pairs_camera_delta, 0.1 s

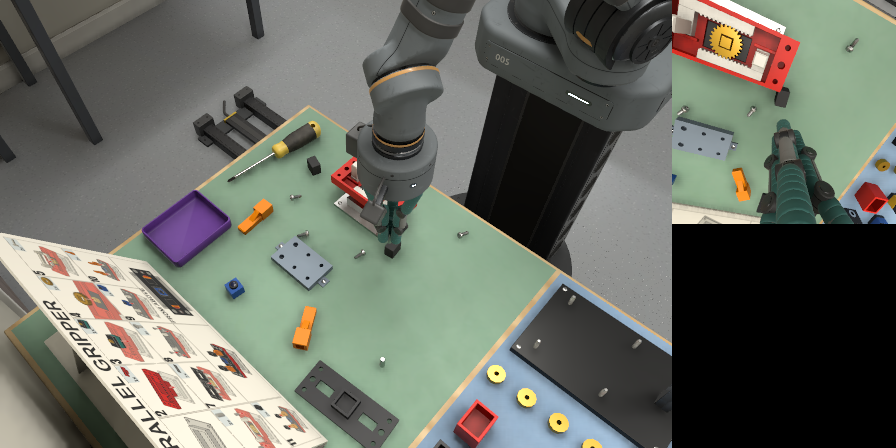R 82 13 868, 3 58 81, 93 -31 19, 6. Base. Camera 809, -3 -57 -82

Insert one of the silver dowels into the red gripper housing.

position x=+16 y=-44 z=+18 rotation rx=+0.8 ry=+2.3 rz=+2.9 grip=-6 | base forward=+0 left=+0 turn_left=+0.0
